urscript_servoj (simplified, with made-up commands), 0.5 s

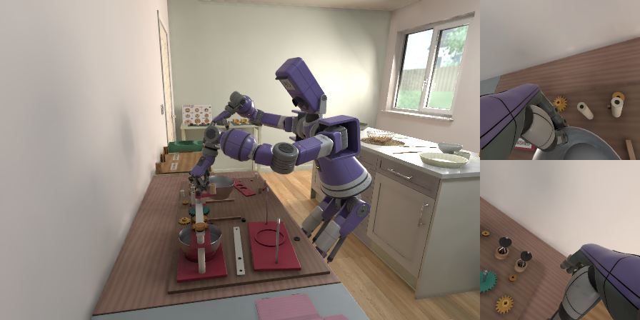R joints 119 55 -64 110 71 -93 50, 533 -217 273, 0 0 -100, 100 0 0, 96, tips 15 -12 123, 21 106 124, 4 106 125, -13 107 122. L joints 107 31 -65 70 56 -96 62, 639 198 134, -24 -14 -96, -83 -48 28, 0, tips 14 -40 124, 24 -49 125, 8 -52 125, -10 -42 58. Torso joints 417. Base. Camera 668 1226 542, -16 -95 -28, -99 17 0
right: servoj([2.0836, 0.9676, -1.1184, 1.9213, 1.2392, -1.6178, 0.8665])
right: rq_move(0)
right: set_thumb([0.015, -0.012, 0.123])
right: set_index([0.021, 0.106, 0.124])
right: set_middle([0.004, 0.106, 0.125])
right: set_ring([-0.013, 0.107, 0.122])
left: servoj([1.8664, 0.5347, -1.1305, 1.2269, 0.9708, -1.6763, 1.0858])
left: rq_move(255)
left: set_thumb([0.014, -0.040, 0.124])
left: set_index([0.024, -0.049, 0.125])
left: set_middle([0.008, -0.052, 0.125])
left: set_ring([-0.010, -0.042, 0.058])
set_torso([0.417])
set_base([0.000, 0.000, 0.0000])

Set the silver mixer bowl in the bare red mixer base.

right: servoj([2.0826, 0.9676, -1.1188, 1.9218, 1.2388, -1.6171, 0.8671])
left: servoj([1.9711, 0.6988, -1.0831, 1.3335, 1.0933, -1.7950, 0.9575])
left: set_thumb([0.022, -0.079, 0.100])
left: set_index([0.018, -0.030, 0.115])
left: set_middle([0.005, -0.034, 0.114])
left: set_ring([-0.010, -0.043, 0.056])
